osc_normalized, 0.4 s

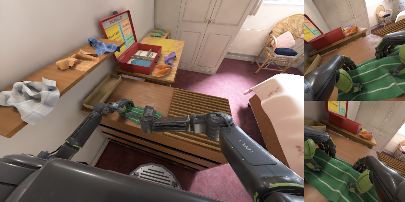R 461 145 711, 23 28 -93, 97 -10 21, 47, tips 15 18 124, 21 79 125, 4 81 125, -12 79 122, -27 79 109. L 480 255 715, 16 -33 -93, -97 10 -21, 50, tips 16 -15 124, 21 -79 125, 4 -81 125, -13 -79 122, -28 -81 109. Base. Head 12 50. Camera 96 18 1314, 63 13 -77, 21 -98 0

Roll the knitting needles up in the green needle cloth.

[0.009, -0.003, 0.002, 0.000, 0.041, 0.000, 0.31, 0.001, 0.025, 0.002, 0.000, -0.031, 0.000, 0.000, -0.032, 0.002, 0.001, -0.032, 0.000, 0.001, -0.034, 0.004, 0.012, -0.003, -0.001, 0.002, 0.042, -0.002, 0.24, 0.003, -0.012, -0.005, 0.000, 0.021, 0.000, 0.000, 0.022, -0.002, 0.000, 0.032, 0.001, 0.001, 0.028, -0.005, 0.000, 0.000, 0.000, 0.000, 0.000]
